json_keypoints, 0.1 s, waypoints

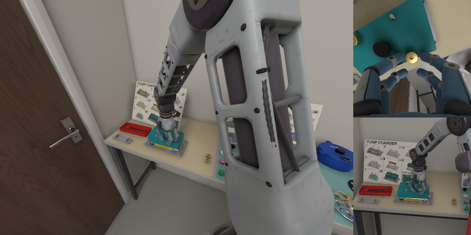R 758 61 100, 1 0 -100, -89 -46 0, 32, tips 18 -24 146, 18 24 146, -18 17 144, -18 -18 145. Base. Head -18 33. Camera 297 162 541, 80 -26 -54, -31 -95 0
{"arm": {"points": [757.1, 61.6, 219.8, 781.0, 73.3, 99.9, 734.4, 49.3, 99.8], "thumb": [18.3, -24.5, 146.2], "index": [18.4, 23.9, 146.3], "middle": [-18.4, 17.2, 144.4], "ring": [-18.4, -17.5, 144.6]}, "base": [0.0, 0.0, 0.000], "head": [-0.319, 0.574]}

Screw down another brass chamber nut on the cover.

{"arm": {"points": [748.8, 52.5, 219.8, 758.8, 75.9, 99.8, 740.1, 28.7, 99.8], "thumb": [18.3, -22.9, 147.1], "index": [18.4, 23.4, 146.3], "middle": [-18.4, 21.7, 146.4], "ring": [-18.4, -22.5, 146.6]}, "base": [-0.1, -0.3, 0.000], "head": [-0.316, 0.574]}
